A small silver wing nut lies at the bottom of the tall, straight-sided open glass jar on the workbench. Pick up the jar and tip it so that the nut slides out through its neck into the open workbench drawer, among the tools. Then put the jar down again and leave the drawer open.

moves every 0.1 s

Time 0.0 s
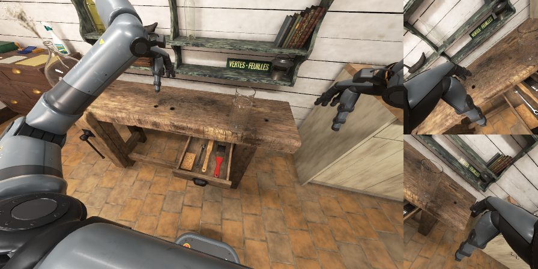C547 R598564328500600499525501597096t517487622i529606624m506607625r482607621e628551229 L467556371500600501475501403096t517513622i529394623m506393625r482393621e400561302

hold
Rt500499499i500502499
Rt500492497i501509496m500505498r500502499
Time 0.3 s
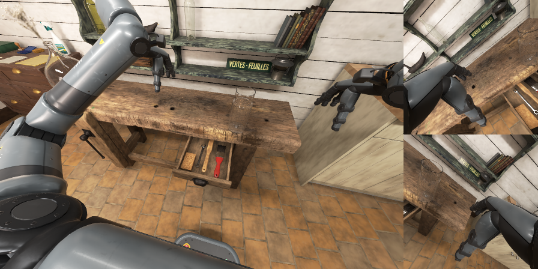C547 R598564328500600499525501597096t517487622i529606623m506607625r482607621e628551229 L468556371500600501475501403096t517513622i529394623m506393625r482393621e400560303

Rt500485493i502517490m500514492r499509495
Rt500480488i502520486m500516489r498515490
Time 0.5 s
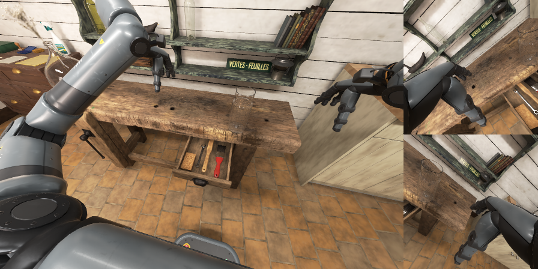C547 R598564328500600499525501597096t517480619i530613620m506613622r482610619e628551229 L468556371500600501475501403096t517513622i529394623m506393625r482393621e400560303

Rt500484488i502513489m500515488r498517488
Ri501509490m500509492r499511492
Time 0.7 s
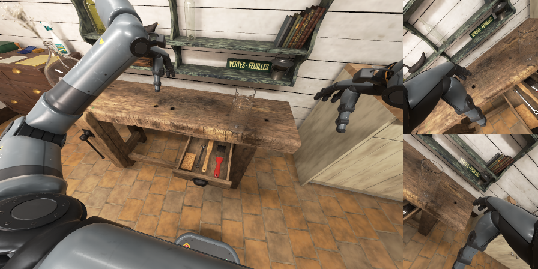C547 R598564328500600499525501597096t517467611i531624612m506624614r481621612e628551229 L467556371500600501475501403096t517513622i529394623m506393625r482393621e400560303

Rt500496496m500508494r499508493
Rr499505495
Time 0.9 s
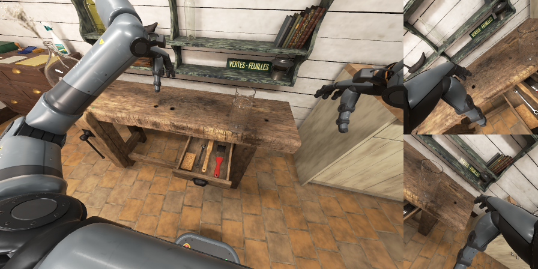C547 R598564328500600499525501597096t517464607i532629607m506629609r480627607e628551229 L467556371500600501475501403096t517513622i529394623m506393625r482393621e400560303

Rt500500499i500500501m500501500r500502499
R499502502501501502500t500504502i499495504m500494504r500496504
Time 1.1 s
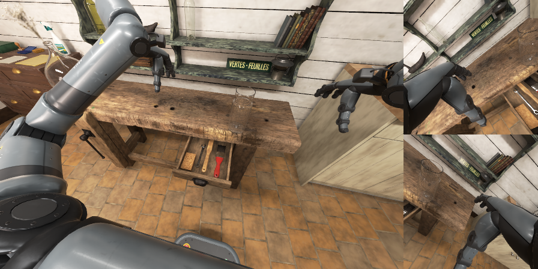C547 R598564328500600499525501597096t517463607i532630607m506631608r480630605e628551229 L467556371500600501475501403096t517513622i529394623m506393625r482393621e400561303

R498505504503501505500t500505503i499494505m500494505
R496509507505502508500t500505505i499494505m500495505r501494505
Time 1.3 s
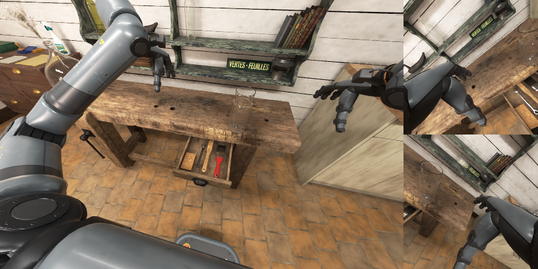C547 R598565329497600501526500597096t517467609i531625610m506626612r480626609e628552228 L468557371500600501475501403096t517513622i529394623m506393625r482393621e400561303

R495512510506503511500t500504506i499496504m500496504
R493515512507504514500t500504504i500499501m500498501r500497502
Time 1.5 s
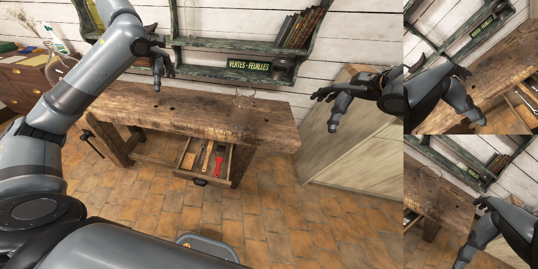C547 R596568332489599506528497596096t517470613i531623613m506624614r480623611e628555227 L468557371500600501475501403096t517513622i529394623m506393625r482393621e400561303

R493518513508505515500t500510505i500494503m500495502
R493519513509505516500t500499500i500498501m500499501
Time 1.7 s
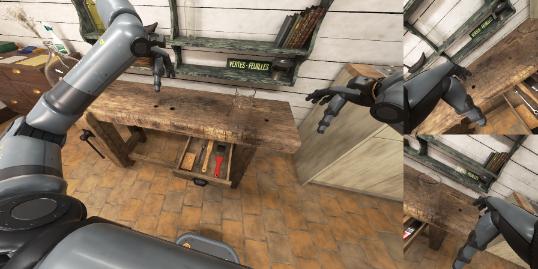C547 R594572335478597512532495595096t517473615i531621614m506622615r480622612e628560226 L468557371500600501475501403096t517513622i529394623m506393625r482393621e400561303

R493519514509504516500t500498499m500500501
R494519514509504516500i500502499m500501499
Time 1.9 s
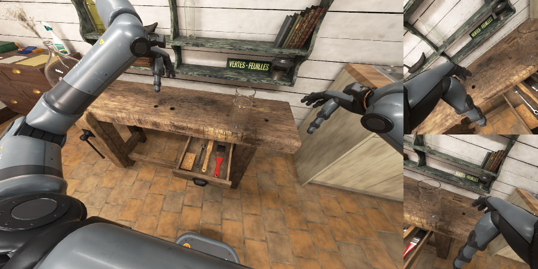C547 R592576338467592520536493593096t517473616i531620615m506622616r480622612e626566225 L468556371500600501475501403096t517513622i529394623m506393625r482393621e400561303

R493520513508505516500
R493520513508505515500
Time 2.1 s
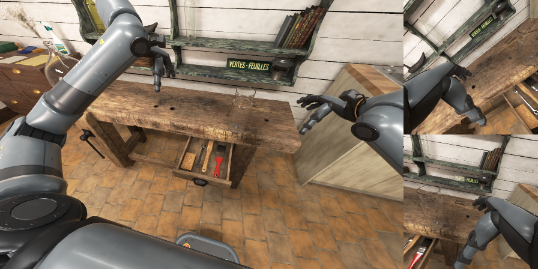C547 R590580341456586527540492591096t517471614i531621614m506622615r480622612e624573223 L468557371500600501475501403096t517513622i529394623m506393625r482393621e400561303

R493520513509504515500
R492521514509504516500
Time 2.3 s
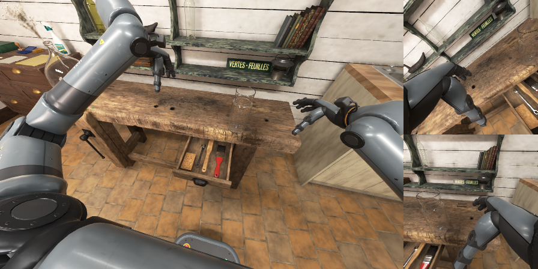C547 R589584345448578534544490589096t517471614i531621614m506622615r480622612e622580222 L468557371500600501475501403096t517513622i529394623m506393625r482393621e400561303

R492520514509505516500
R491520514509505516500
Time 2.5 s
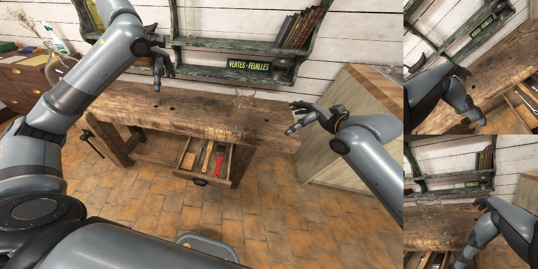C547 R587588348440569541549490587096t517471614i531621614m506622615r480622612e618587222 L468556371500600501475501403096t517513622i529394623m506393625r482393621e400561303

R491520514508505516500
R491519514508505516500
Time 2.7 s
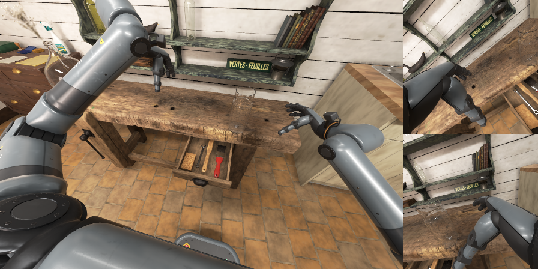C547 R585592351434558548553491584096t517471614i531621614m506622615r480622612e613594222 L468557371500600501475501403096t517513622i529394623m506393625r482393621e400561303

R490519514509505516500
R489517514509504515500
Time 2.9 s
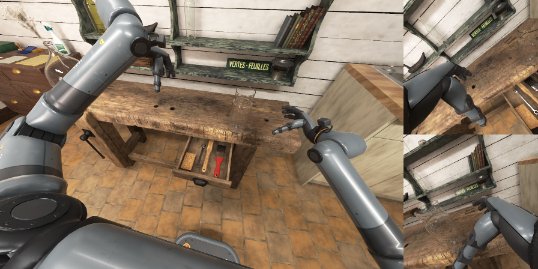C547 R582596355430546554557492582096t517471614i531621614m506622615r480622612e607601222 L468557371500600501475501403096t517513622i529394623m506393625r482393621e400561303

R489517514509504515500
R488517515509505516500
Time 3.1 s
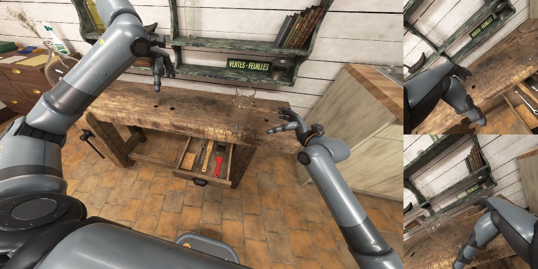C547 R580599358427534559560493579096t517471614i531621614m506622615r480622612e600607223 L468556371500600501475501403096t517513622i529394623m506393625r482393621e400560303

R487516516508505516500
R487514515508504515500
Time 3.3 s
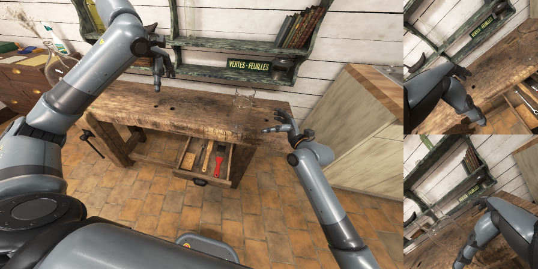C547 R577602362426521563564495577096t517471614i531621614m506622615r480622612e592612225 L468556371500600501475501403096t517513622i529394623m506393625r482393621e400561303

R487511514507504514500
R489509512506504511500
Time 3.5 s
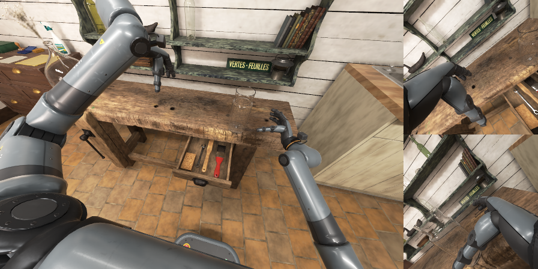C547 R574604365426509566567498575096t517471614i531621614m506622615r480622612e586615227 L468557371500600501475501403096t517513622i529394623m506393625r482393621e400560303

R491506509505503508500
R495503505502502505500
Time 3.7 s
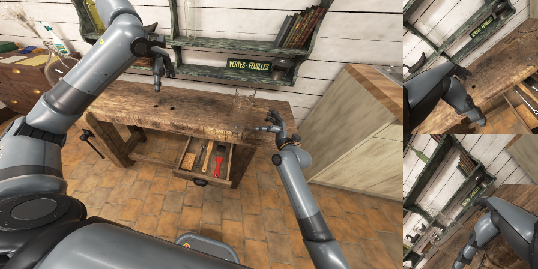C547 R572606367427502568568499573096t517471614i531621614m506622615r480622612e582617229 L468557371500600501475501403096t517513622i529394623m506393625r482393621e400560302

hold
R500500500500500500500
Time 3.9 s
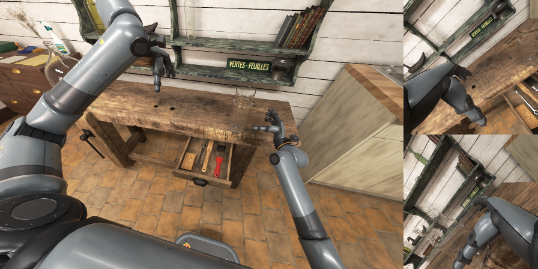C547 R572606368428500569569500572096t517471614i531621614m506622615r480622612e580617230 L468557371500600501475501403096t517513622i529394623m506393625r482393621e400560302

hold
hold
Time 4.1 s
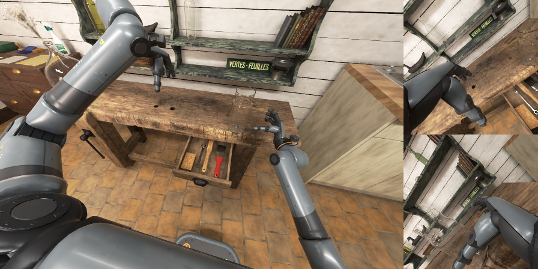C547 R572606368428500569569500572096t517471614i531621614m506622615r480622612e580617230 L468556371500600501475501403096t517513622i529394623m506393625r482393621e400561303

R494500505t500504502i499495503m500496503r501495504
R485500514
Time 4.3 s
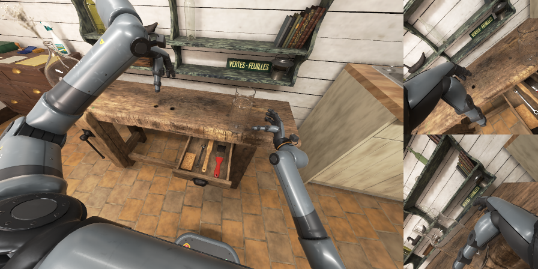C547 R571606369428500569569500572096t517472615i531620615m506621616r481621613e579617231 L468556371500600501475501403096t517513622i529394623m506393625r482393621e400561303

R475500524i500496503m500496503r501495504
R467499531i500497502m500496503r501494504
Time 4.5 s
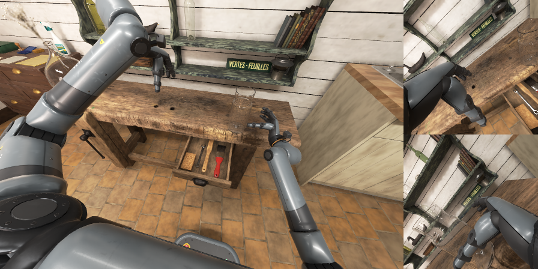C547 R566606374427500569569500573096t517475616i530616617m506618618r481617616e574618236 L468556371500600501475501403096t517513622i529394623m506393625r482393621e400561303

R466499531i500497502m500496503r501494504
R470500526t500501500i500496503m500495503r501493503
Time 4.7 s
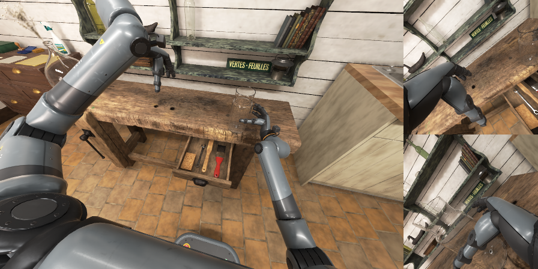C547 R559606381427500569569500573096t517476617i530614618m506615620r481613618e567618243 L468557371500600501475501403096t517513622i529394623m506393625r482393621e400561302

R478500519t500503501m500495503r501493503
R486499513t500504502i499495503m500495503r501494502
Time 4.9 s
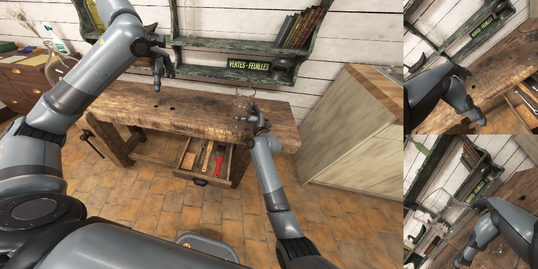C547 R553606386427500569569500573096t517477617i530613620m506612622r482608620e563617247 L468557371500600501475501403096t517513622i529394623m506393625r482393621e400561302

R493499507t500504502i499494504m500495503
R498500502i499494503m500495502r500495500
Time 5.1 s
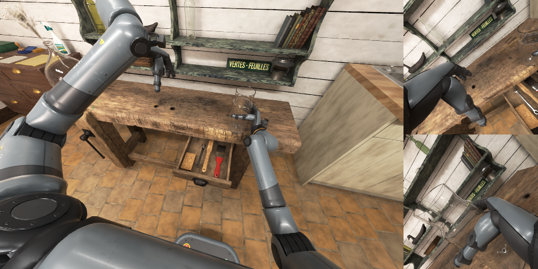C547 R551606387427500569569500573096t517479618i529609622m506609624r482605621e561616249 L468557371500600501475501403096t517513622i529394623m506393625r482393621e400561303

Rt500496498i499494502m500495501r500495500
Ri500499501m500495500r500496500
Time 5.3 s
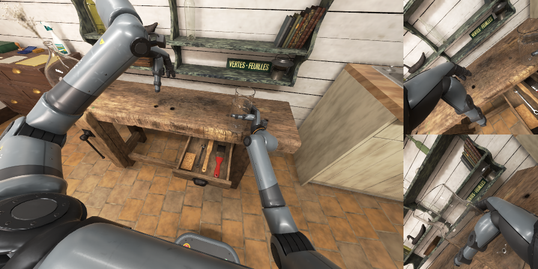C547 R552606388428500569569500572096t517479618i529606623m506606625r483602621e560616249 L468557371500600501475501403096t517513622i529394623m506393625r482393621e400561303

Rm500495500r500495500
Rm500495500
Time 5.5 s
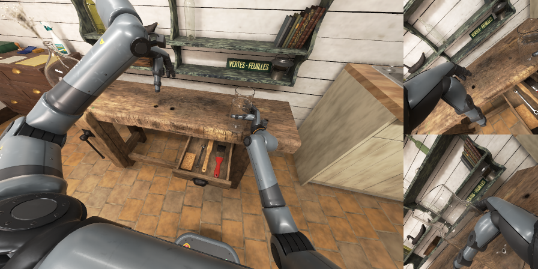C547 R551606388428501569569500572096t517476616i529606623m506603624r483599621e560616249 L468557371500600501475501403096t517513622i529394623m506393625r482393621e400561303

Rm500495500r500495500
Ri500501500m500495500r500495500
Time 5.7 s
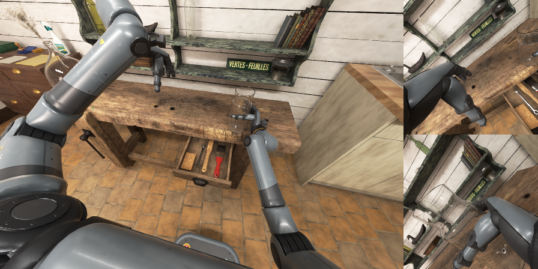C547 R551606388428501569569500572096t517475616i529607623m506599624r483596621e560616249 L468557371500600501475501403096t517513622i529394623m506393625r482393621e400561303

Rm500495500r500495500
R500500500m500495500r500501500
Rm500495500
